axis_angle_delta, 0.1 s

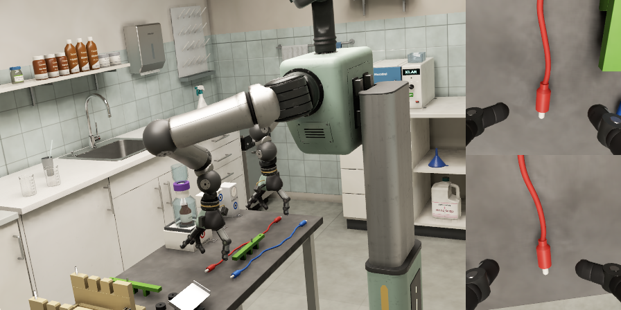R 402 -248 58, 1 -9 -100, 100 -8 2, 67, tips 0 -50 145, 23 102 129, 0 35 136, -23 103 129. L 423 162 56, 4 9 -100, -100 8 -3, 70, tips 0 50 145, 23 -103 129, 0 -37 139, -23 -103 129. Base. Camera -561 1554 792, 51 -82 -24, -86 -50 -11

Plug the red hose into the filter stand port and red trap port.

right position: 0.0 0.0 0.0; gripper: 5.0; thumb: 0.0 1.0 -0.7; index: 0.0 0.0 0.0; middle: 0.0 -1.0 -0.6; ring: 0.0 -0.1 0.0
left position: 0.0 0.0 0.0; gripper: 5.4; thumb: 0.0 -0.9 -0.6; index: 0.0 0.0 0.0; middle: 0.0 1.0 -0.9; ring: 0.0 0.0 0.0
base: 0.0 0.0 0.0
